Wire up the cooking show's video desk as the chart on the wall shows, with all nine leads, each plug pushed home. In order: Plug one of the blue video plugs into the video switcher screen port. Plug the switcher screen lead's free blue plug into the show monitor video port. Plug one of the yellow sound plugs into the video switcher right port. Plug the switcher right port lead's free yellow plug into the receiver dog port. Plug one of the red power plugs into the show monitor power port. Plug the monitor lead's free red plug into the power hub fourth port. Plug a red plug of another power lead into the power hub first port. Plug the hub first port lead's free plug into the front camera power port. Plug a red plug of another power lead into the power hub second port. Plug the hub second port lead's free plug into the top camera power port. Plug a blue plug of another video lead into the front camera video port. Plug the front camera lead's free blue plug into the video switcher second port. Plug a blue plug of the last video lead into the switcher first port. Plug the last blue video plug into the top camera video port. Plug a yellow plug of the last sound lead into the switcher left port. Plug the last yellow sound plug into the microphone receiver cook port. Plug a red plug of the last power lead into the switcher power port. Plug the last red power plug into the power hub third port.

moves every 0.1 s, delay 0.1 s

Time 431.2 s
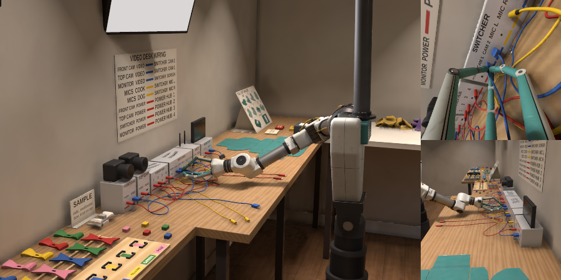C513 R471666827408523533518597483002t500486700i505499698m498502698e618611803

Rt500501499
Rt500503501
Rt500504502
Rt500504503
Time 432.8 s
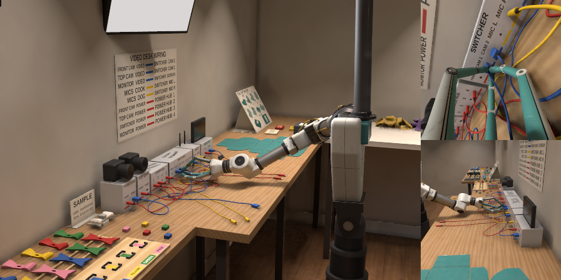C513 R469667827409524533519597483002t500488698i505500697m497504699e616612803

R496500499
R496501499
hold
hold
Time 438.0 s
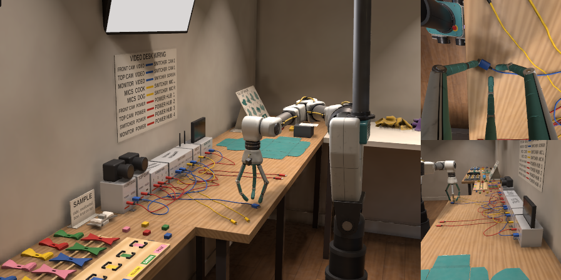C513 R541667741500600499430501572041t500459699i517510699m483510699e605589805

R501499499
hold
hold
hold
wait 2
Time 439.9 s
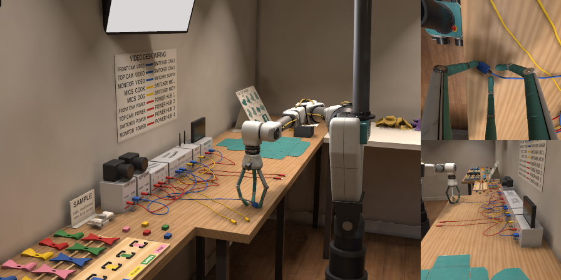C513 R541672741501600499430501572041t500460700i517510699m483510699e605591805

hold
Rt500503499
Ri496498501m504498501
Rt500501498
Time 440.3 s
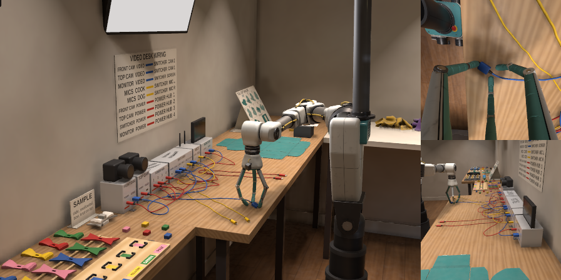C513 R541672741501600499430501572039t500461699i517510699m483510699e605591805

Rt500499499i496498501m504497501
Rt500498500i495497500m505497500
Rt500498502i494496500m506496500
Rt500500502i494496499m506496499
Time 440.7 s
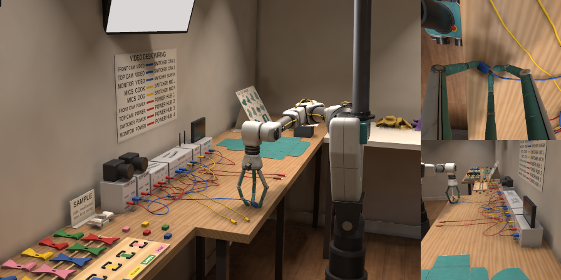C513 R541672741501600499430501572031t500459699i511506700m489506700e605592805

Rt500502502
Rt500504501
Rt500505500
Rt500505498i499500500m501500500
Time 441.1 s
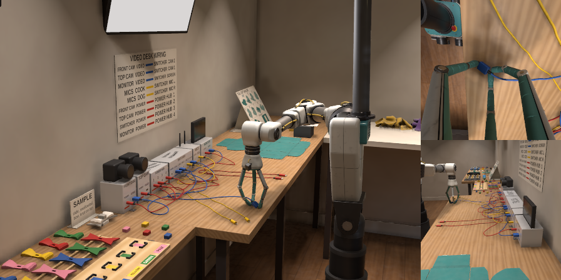C513 R541672741501600499430501572024t500460701i506503699m494503700e605592805

Rt500501498
Rt500498498
Rt500495499i499499500m501499500
Rt500496500
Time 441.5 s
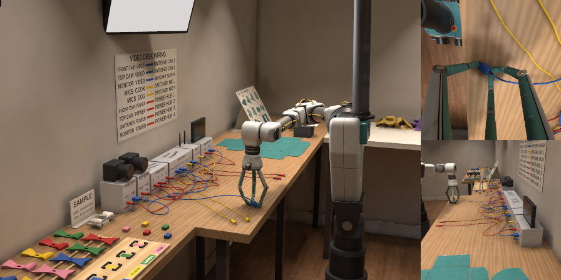C513 R541672741501600499430501572023t500461698i506504700m494504700e605592805

Rt500499501
Rt500501501
R501499499498501498500t500502501
R499499501491501491500t500503501
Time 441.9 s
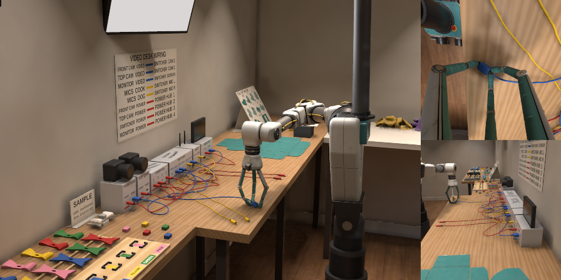C513 R541672741501600499430501572024t500459699i506503700m494503700e605592805

R497499503483502483500t500504501
R496499504475503476500e491497498
R495499503470504473500t500501500e485501496
R496500502468503472500t500499498
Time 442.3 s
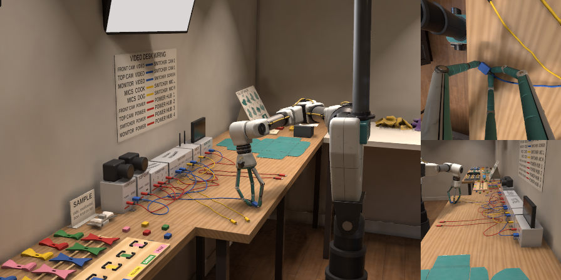C513 R541672741519596480435527571022t500462700i506503700m494503700e604591805

R497501500470502475500t500497498i499499499
R498500498479501483500t500497498
Rt500499500
hold
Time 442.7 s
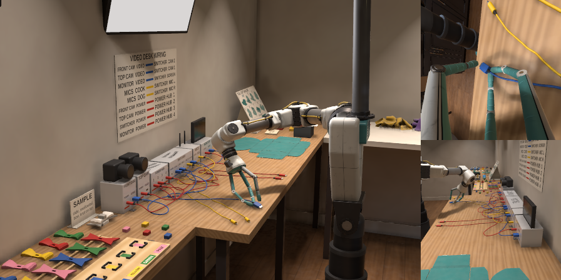C513 R542672740541578453448563558023t500459698i505503699m494503700e597594802

Rt500501501
R501499499500500500500t500501501
hold
hold
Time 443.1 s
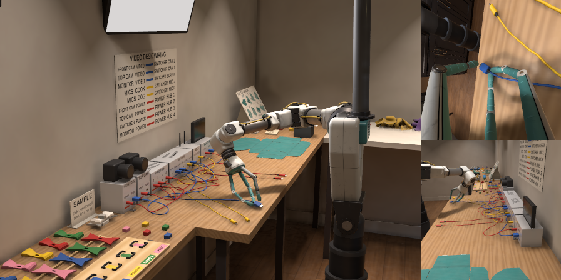C513 R542672739542577452449564557023t500460699i505503699m494503700e596595802

Rt500505500
Rt500504502
Rt500505501
Rt500506501
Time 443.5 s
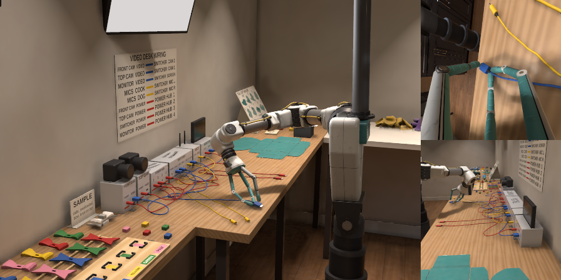C513 R542672739542577452449564557020t500464701i505503699m494503700e596595802

Rt500508500
Rt500508500
Rt500508500
Rt500508499
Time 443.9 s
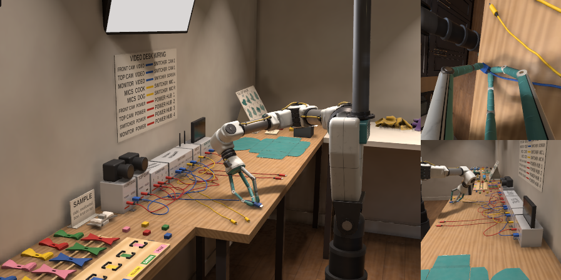C513 R542672739542577452449564557013t500474701i505503699m494503700e596595802

Rt500508499
Rt500508499
Rt500507499i500500501
Rt500507499i500500501m500499499
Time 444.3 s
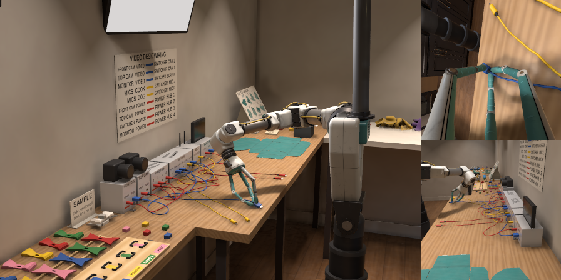C513 R542672739542577452449564557008t500482700i506504699m494504700e596595802

Rt500507499m501498498
Ri499499499m501496498
Ri498498498m503493497
Ri498497498m504491498
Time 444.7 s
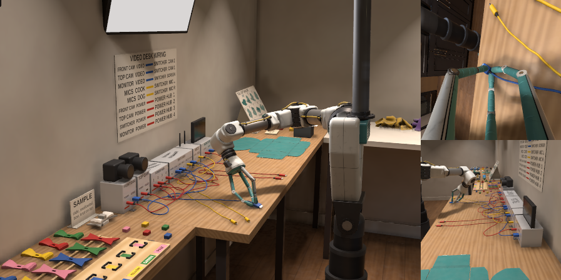C513 R542672739542577452449564557008t500485700i506504700m493506700e596595802

Ri498497498m505490498
R500500499
hold
hold
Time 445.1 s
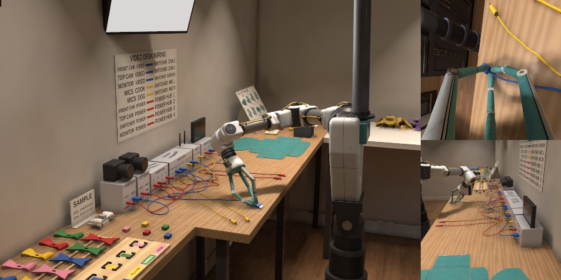C513 R542672740542577452449564557008t500484701i506502699m493504700e596595802

hold
R500489499501498500500
R497478498502493501500
R488465497504478505500
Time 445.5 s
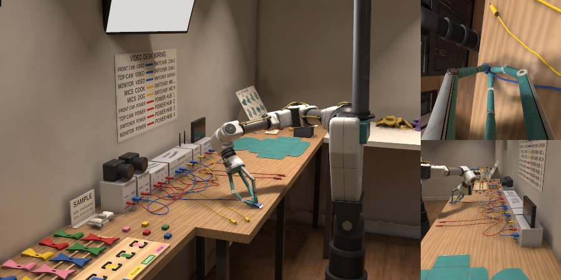C513 R542671740543577452449564557007t500484701i506502699m493503700e596595802

R479458496505461508500
R470460496506449509500e437470472
R465468496505443509500e433455465
R462476497503441507500e436443459
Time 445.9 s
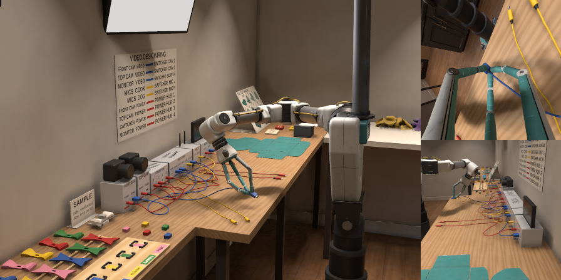C513 R535659741551583476424556533007t500484701i506502699m493503700e584589797

R461482498502440506500e442440454
R459486500501440504500e449441450
R457490501501440502500e457451450
R455492502501439500500e463460451
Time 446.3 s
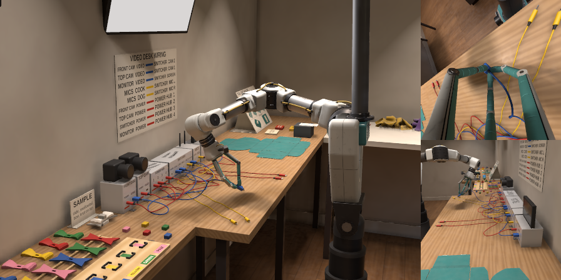C513 R522654743550586512417551479007t500484701i506502699m493503700e564571783

R454495502502439498500e469478458
R453496502504439497500e475490466
R452498502505440497500e482496475
R452499503507440497500e487499482
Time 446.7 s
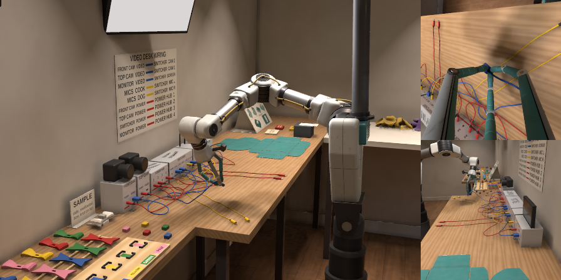C513 R506653746532584543449554433007t500484701i506502699m493503700e553561768

R452501504509440498500e492498488
R453504505511440499500e499501499
R453505506513440501500e505504509
R454507508515441503500
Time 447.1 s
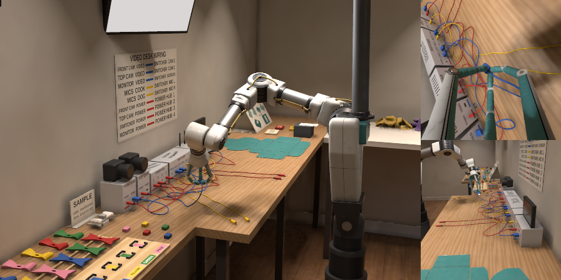C513 R487653749498579562502562421007t500484701i506502699m493503700e549560764

R454510509516441506500e517515528
R454514511517442510500
R454518512516444514500e539560557
R456523514515449517500e548580561
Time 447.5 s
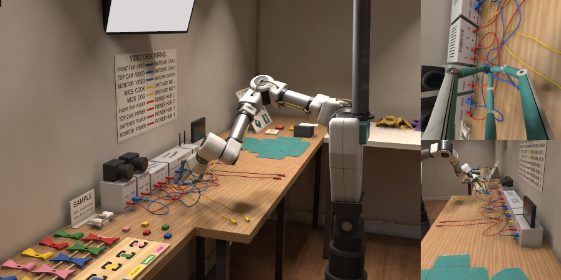C513 R468656752452566558541575449007t500484701i506502699m493503700e553563770

R461528516514456519500e553591556
R470528515511468517500e544576537
R480525510508480513500e532560521
R489516505e519538510
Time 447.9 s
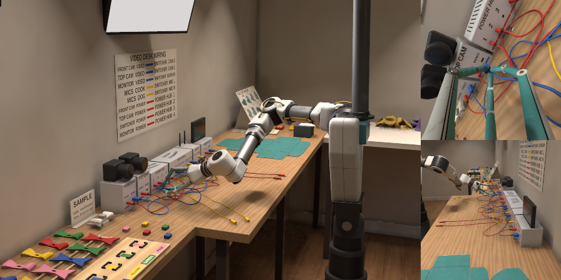C513 R453663755420547536543588480007t500484701i506502699m493503700e567587787

R495509502502496504500
hold
R500500500500499501500
R501499500
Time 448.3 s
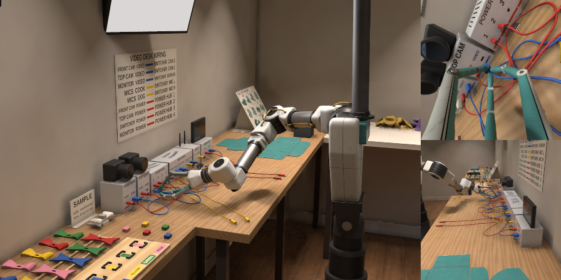C513 R451666756416543533540590485007t500484701i506502699m493503700e571597789

hold
hold
hold
R498498499503502499500
R495498500506504497500
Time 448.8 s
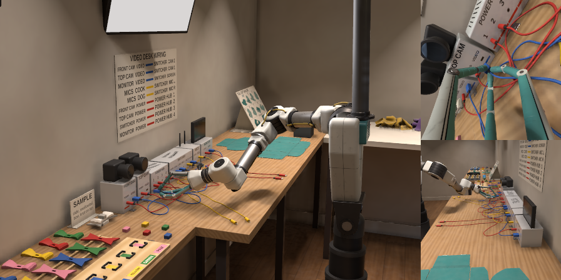C513 R451666756415542532540591485007t500484701i506502699m493503700e572597789

R493497500509506496500
R493497501509506495500
R493497501509506495500
R494497500509506495500
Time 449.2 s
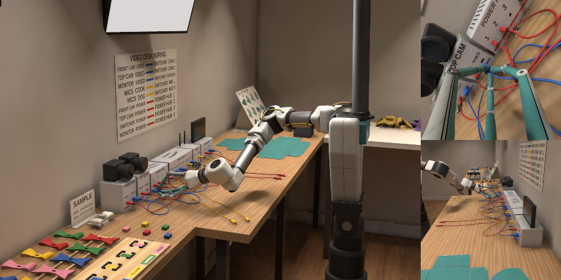C513 R450666757419543540542590489007t500484701i506502699m493503700e567596786

R494497500508506495500
R495497500508505495500
R496497500506504496500
R497498500505503497500
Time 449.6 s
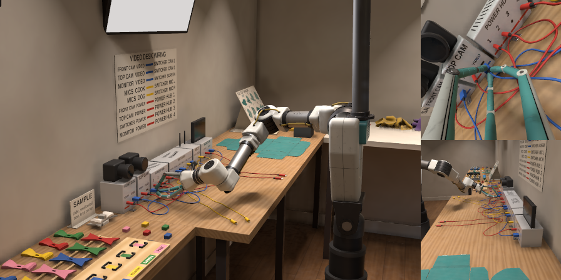C513 R448666758424543548547588495007t500484701i506502699m493503700e561595781

hold
hold
hold
R499499499502501501500
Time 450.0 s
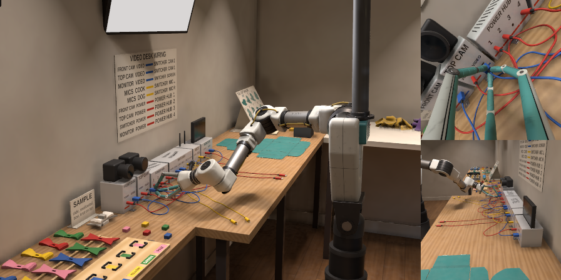C513 R447666759426543552549587497007t500484701i506502699m493503700e559595779

R498500499504501502500
R496502499
R496502499
R496502500
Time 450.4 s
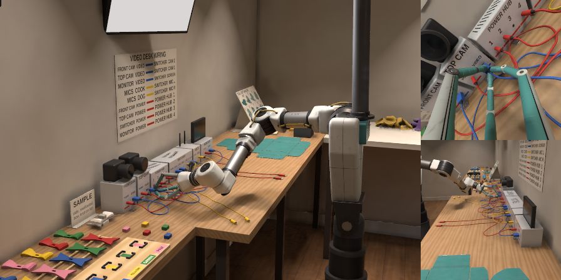C513 R446666759426541554548588499007t500484701i506502699m493503700e557596777

R497501500
R497500500
R498498500i499502501m502501499
R498498500501497502500i498503502m503501499
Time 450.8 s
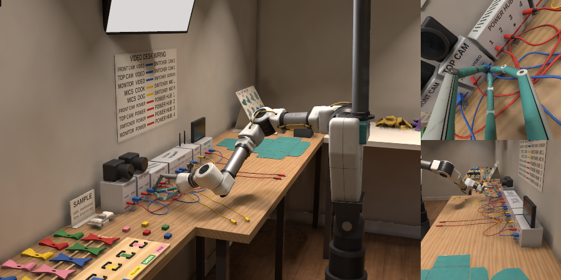C513 R445667759426540554548588500007t500484701i506502699m493503700e557597776

R500498501502494504500i497503502m504500498e509507508
R501500501504492507500i496500500m505496497e516515513
R502500502504490509500t500503499i496497498m505492496
R502501501505488510500t500504499i497494497m506489496e523521516
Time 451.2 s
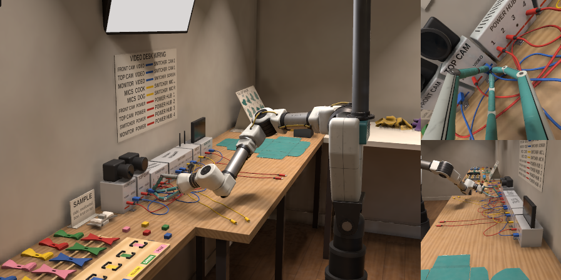C513 R445666759422536551544590504008t500488700i506507701m493507700e559598778

R502501501505487511500e525522516
R502501500504490508500
R501500500
Rm502499500
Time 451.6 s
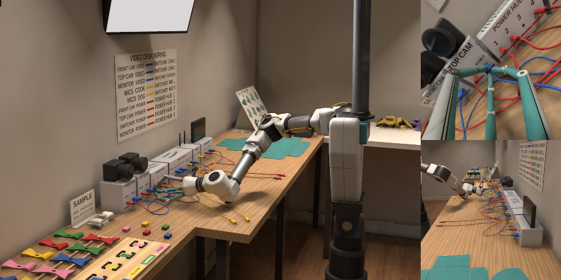C513 R445666760413526543534593513007t500486700i506505700m493504699e566605783

Rm503499501
R499498498501499501500m505499501
Rm505497500
Rt500504499m506495498
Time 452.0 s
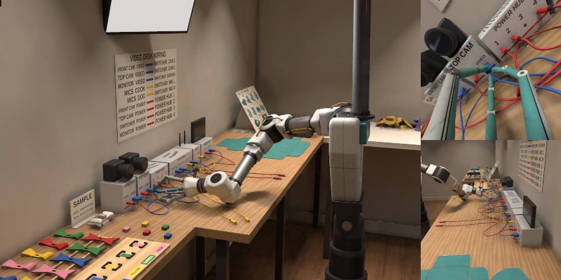C513 R445666759412524541532594514007t500487700i506506700m493505701e567605783

Ri496495498m505494497
Ri499498500m509492496
Rt500506498
Rt500508497m508493497
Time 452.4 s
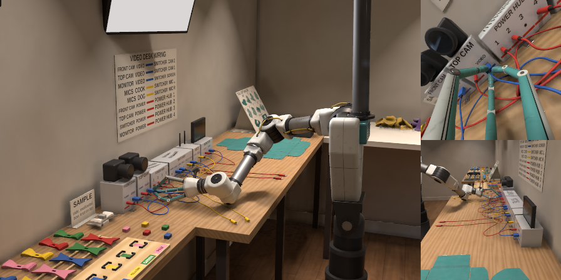C513 R445666759412523541532594515007t500487700i507505700m494505701e567606783

Rt500510497i497498499m507493497
Rt500510497
Rt500510497
hold
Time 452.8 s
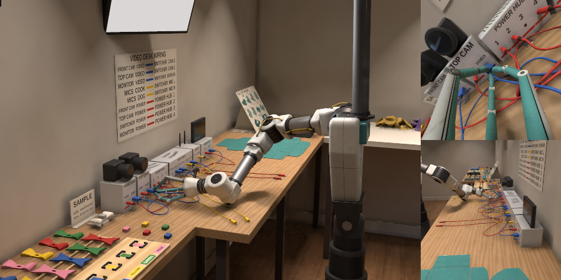C513 R445666759412523541532594515007t500489700i508506701m495506701e567606783

hold
hold
hold
R498497498t500499500
R498496497
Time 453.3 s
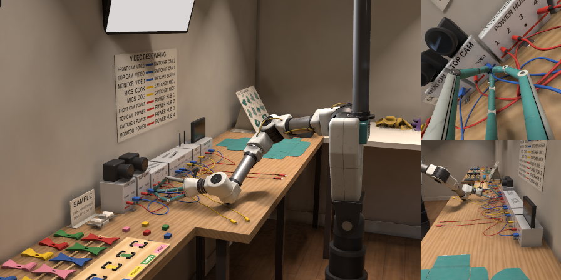C513 R445666759412523541532594515007t500489700i508506701m495506701e567606783

R497495498
R496495499t500504499
R495496500t500507498m506494497
R494497500t500509497i496498499
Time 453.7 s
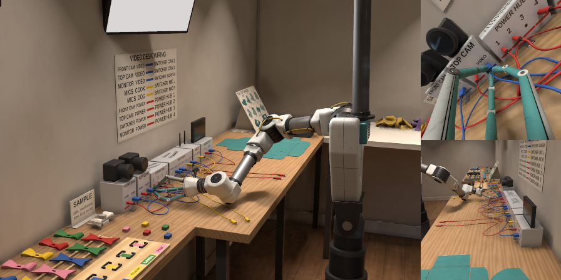C513 R445666759412523541532594515007t500487700i508506700m496505700e566605783

R494497500
hold
hold
R495496498
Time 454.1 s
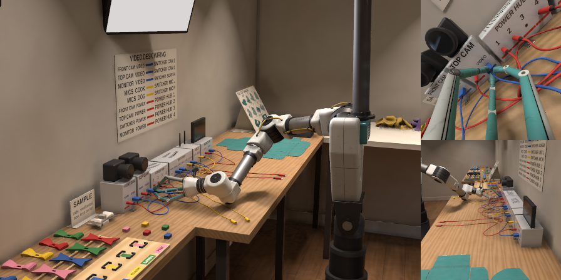C513 R445666759412524541532594515007t500490699i508508700m496508701e566605783

R494495497
R493495497
R492495498t500498501
R490495500t500497502
R489495501t500497502
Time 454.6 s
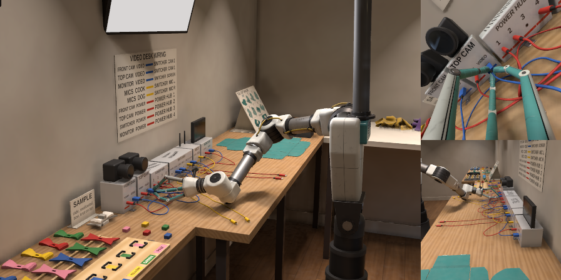C513 R444666759412524541532594515008t500490699i509508700m496508700e566605783

R489495502
R488494503t500502500
Rt500502499
hold
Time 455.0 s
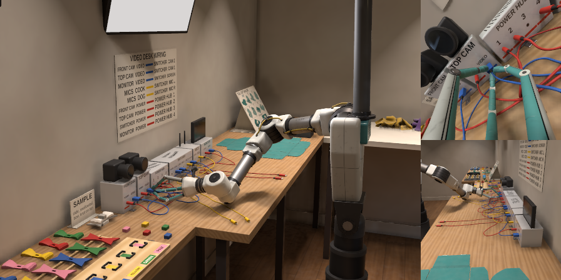C513 R444666759412524541533593515010t500487701i510508699m497507700e565605782

R493497499
R496497499
R498497498
R499497497
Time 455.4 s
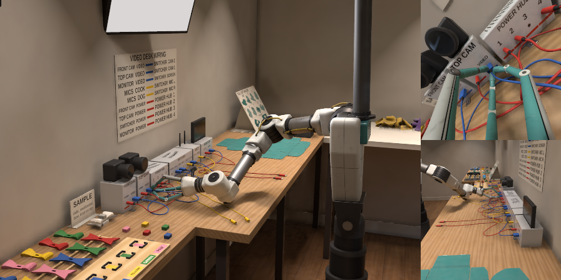C513 R443666759412524541532593515009t500487700i509508700m497507700e565605782

hold
R499497497
Rt500504498
Rt500506497m505493497
